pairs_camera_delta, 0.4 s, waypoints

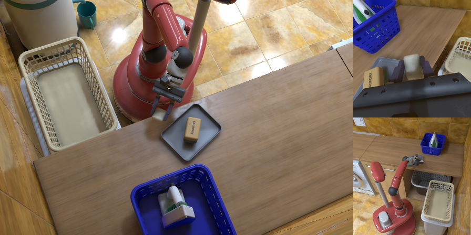R -63 -10 1606, -37 90 21, -92 -39 4, 41. Camera 2496, 10 -34 -94

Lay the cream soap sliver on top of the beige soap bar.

position x=+83 y=+21 z=-31 rotation rx=+14.5 ry=+1.6 rz=-8.0 grip=-13
